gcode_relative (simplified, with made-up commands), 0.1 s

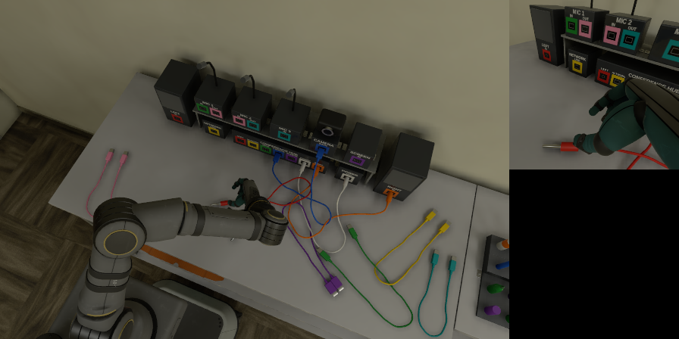R 465 -119 83, -9 61 -79, 99 14 0, 19, tips 12 17 104, 13 62 105, 5 37 62. Base. Camera 162 -316 1000, 39 17 -91, 37 -93 -1

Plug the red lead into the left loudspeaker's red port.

G91 G1 X1.4 Y-7.4 Z-7.9 A1.5 B0.4 C5.4 S20.1
